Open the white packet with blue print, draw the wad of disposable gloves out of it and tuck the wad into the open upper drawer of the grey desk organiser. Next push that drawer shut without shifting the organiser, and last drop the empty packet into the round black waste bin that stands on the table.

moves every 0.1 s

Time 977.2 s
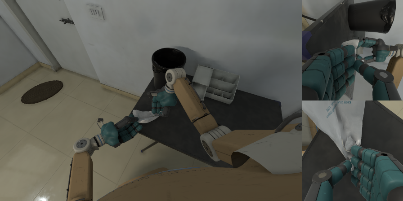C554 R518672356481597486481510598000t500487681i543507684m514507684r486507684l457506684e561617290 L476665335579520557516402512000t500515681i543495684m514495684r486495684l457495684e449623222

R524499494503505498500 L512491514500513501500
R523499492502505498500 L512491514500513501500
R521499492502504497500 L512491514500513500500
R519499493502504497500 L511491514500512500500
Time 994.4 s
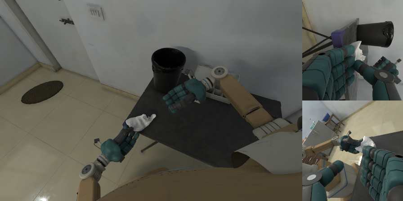C554 R528639346418544464502565576045t500463680i543534683m514534683r486534683l457534683e602603289 L469678326556517581510402514000t500514680i543495684m514495684r486495684l457495684e457622207

R495502502510492496500
R495502502510492496500 L499499499
R495503501511492496500
R495503501511492496500
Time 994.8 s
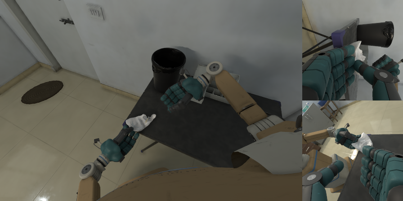C554 R526641347425554462495553585045t500463680i543534683m514534683r486534683l457534683e598603293 L469678326556517581510402514000t500514680i543495684m514495684r486495684l457495684e457622207

R494502501510492496500
R494502501510492495500
R495503501511492495500
R495503501511492496500
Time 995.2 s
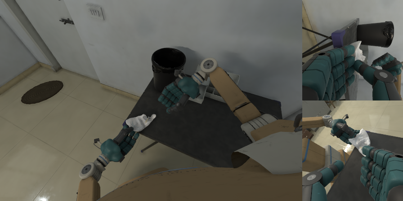C554 R524644349434565462487539591045t500463680i543534683m514534683r486534683l457534683e594605295 L469678326556518581510402514000t500514680i543495684m514495684r486495684l457495684e457622207

R495503501510492496500
R495503501510492496500
R494503501511492496500
R495503501511492496500
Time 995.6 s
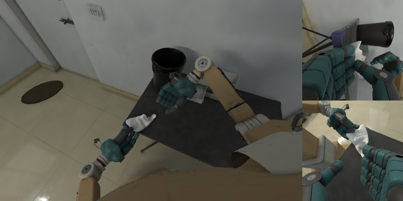C554 R523646350442574465477526594045t500463680i543534683m514534683r486534683l457534683e590606295 L469678326556518581510402514000t500514680i543495684m514495684r486495684l457495684e457622207

R494502501510492496500
R494502501510492496500
R495503501511492496500
R495503500511492496500
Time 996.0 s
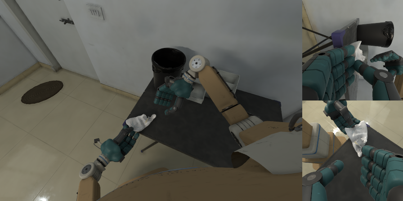C554 R521648351451582471467513593045t500463680i543534683m514534683r486534683l457534683e586609295 L469678326556518581510402514000t500514680i543495684m514495684r486495684l457495684e457622207

R495503500510492495500
R495503501510492495500
R495503501511492496500
R495503501511492496500
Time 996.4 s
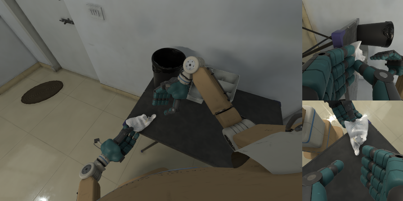C554 R519650352459589479456501590045t500463680i543534683m514534683r486534683l457534683e580611293 L469678326556518581510402514000t500514680i543495684m514495684r486495684l457495684e457622207

R495503500510493496500
R496501500506496498500
R498499499502498499500
hold
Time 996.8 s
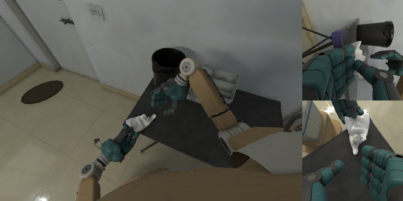C554 R518651352463591483451496587045t500463680i543534683m514534683r486534683l457534683e577613292 L469678326556517581510402514000t500514680i543495684m514495684r486495684l457495684e457622207

hold
hold
Rt500494500i500505500m500505500r500505500l500505500
Rt500488500i500511500m500511500r500511500l500511500
Rt500484500i500516500m500516500r500516500l500516500
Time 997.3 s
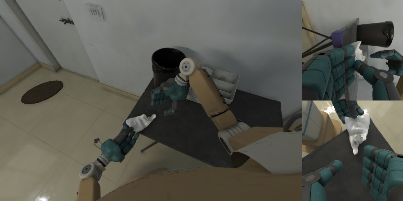C554 R518651352463591483451496587057t500458680i543541683m514541683r486541683l457541683e576613292 L469678326556517581510402514000t500514680i543495684m514495684r486495684l457495684e457622207

Rt500481500i500518500m500518500r500518500l500518500
Rt500480500i500519500m500519500r500519500l500519500
Rt500479500i500519500m500519500r500519500l500519500
Rt500478500i500519500m500519500r500519500l500519500
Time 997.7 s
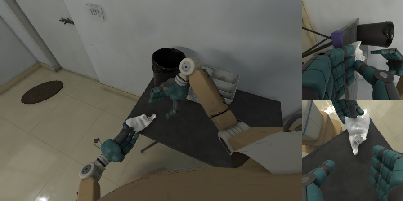C554 R518651352463591483451496587100t500437681i543563684m514563684r486563684l457563684e576613292 L469678326556517581510402514000t500514680i543495684m514495684r486495684l457495684e457622207

Rt500478500i500517500m500517500r500517500l500517500
Rt500479499i500514500m500514500r500514500l500514500
Rt500479500i500519500m500519500r500519500l500519500
Rt500484500i500517500m500517500r500517500l500517500
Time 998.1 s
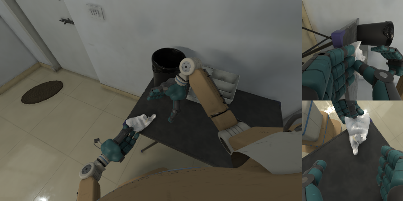C554 R518651352463591483451497587145t500414681i543584684m514584684r486584684l457584684e576613292 L469678326556518581510402514000t500514680i543495684m514495684r486495684l457495684e457622207

hold
R499499499501498500500t500494500i500506500m500506500r500506500l500506500
R497500499503492499500t500495500i500502500m500502500r500502500l500502500
R495501498505487498500
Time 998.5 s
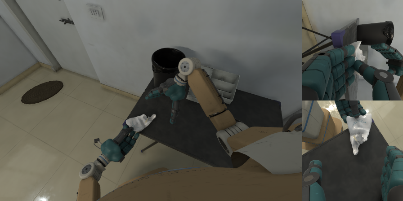C554 R517652352465592482444494583156t500404681i543593684m514593684r486593684l457593684e575614292 L469678326556518581510402514000t500514680i543495684m514495684r486495684l457495684e457622207

R494501499506485498500
R494501499507485498500
R494500499507485498500
R495500498506485498500
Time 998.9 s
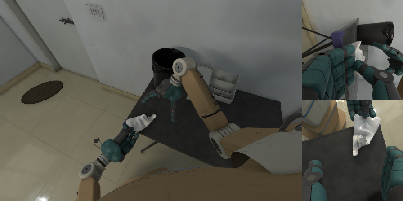C554 R515653352471594484426489567156t500403680i543593684m514593684r486593684l457593684e569615292 L469678326556518581510402514000t500514680i543495684m514495684r486495684l457495684e457622207

R495500499506485498500
R494501499507485498500
R494501499507485497500
R495501498506486497500
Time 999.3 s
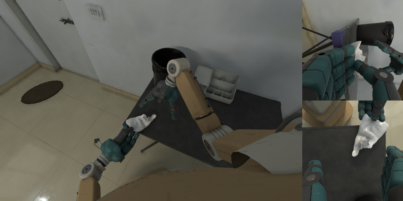C554 R513654352478597487413486547156t500403680i543593684m514593684r486593684l457593684e562616290 L469678326556518581510402514000t500514680i543495684m514495684r486495684l457495684e457622207

R495500498506486498500
R495500498506485498500
R494501498506485498500
R494501499506485498500
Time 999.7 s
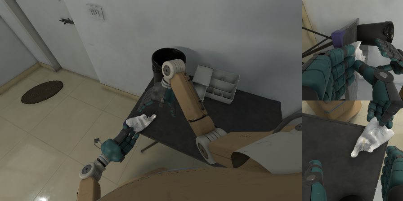C554 R511655352482598490405485527156t500403680i543593684m514593684r486593684l457593684e556618288 L469678326556518581510402514000t500514680i543495684m514495684r486495684l457495684e457622207

R495501499507485498500
R495501499507486498500
R495501498506486498500
R495500498506485497500
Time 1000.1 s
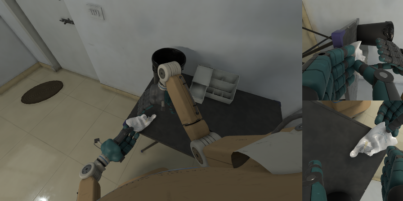C554 R509656352487599496401487501156t500403680i543593684m514593684r486593684l457593684e551619285 L469678326556517581510402514000t500514680i543495684m514495684r486495684l457495684e457622207

R495500499507485497500
R494501499507485498500
R494501498507484498500
R495501498507484498500
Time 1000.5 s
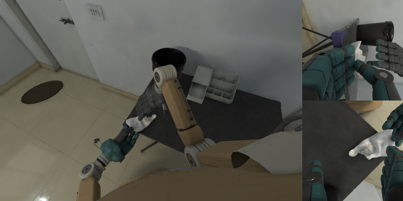C554 R507657352489599502403490479156t500403681i543593684m514593684r486593684l457593684e545620280 L469678326556517581510402514000t500514680i543495684m514495684r486495684l457495684e458622207

R495502498507484498500
R495503499506484497500
R495504499505486497500
R496505499503489498500
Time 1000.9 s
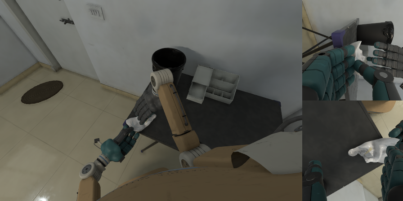C554 R505660352492599508411496454156t500403681i543593684m514593684r486593684l457593684e540620275 L469678326556517581510402514000t500514680i543495684m514495684r486495684l457495684e458622207

R497505499502492498500
R498506499500494498500
R498508499499495498500
R498510500498496497500
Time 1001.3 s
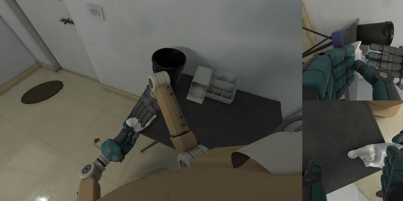C554 R504663352494600506416499445156t500404681i543593684m514593684r486593684l457593684e538620274 L469678326556517581510402514000t500514680i543495684m514495684r486495684l457495684e458622207

R498512500497497497500
R498512500497497497500
R499512500497497497500
R499510499497497497500
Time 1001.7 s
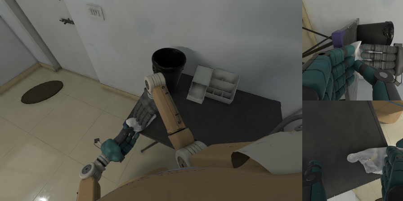C554 R503669352499600501419500442156t500404681i543593684m514593684r486593684l457593684e537619277 L469678326556518581510402514000t500514680i543495684m514495684r486495684l457495684e458622207

R500505499
hold
R500498499
hold
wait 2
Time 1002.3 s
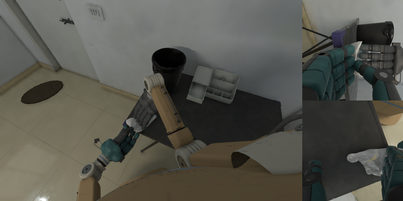C554 R503670352500600500419500441156t500404681i543593684m514593684r486593684l457593684e537619278 L469678326556517581510402514000t500514680i543495684m514495684r486495684l457495684e458622207

R500503499
R500508499
R500510499
R500510499
